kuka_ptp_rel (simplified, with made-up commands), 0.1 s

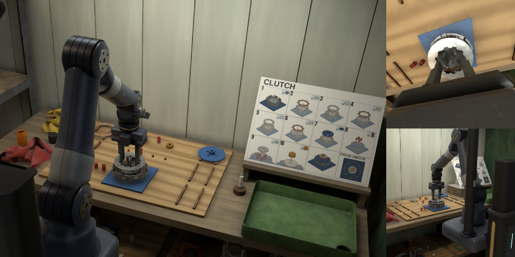R joints 0 28 99 -1 52 0, 457 1 88, 1 -1 -100, 1 -100 1, 46. Torso joints 448. Base. Camera -720 -532 938, 84 23 -49, 29 -95 6

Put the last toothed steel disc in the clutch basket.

PTP_REL {A1 -0.08, A2 0.23, A3 0.09, A4 0.00, A5 -0.32, A6 0.08}
GRIP(49.1)
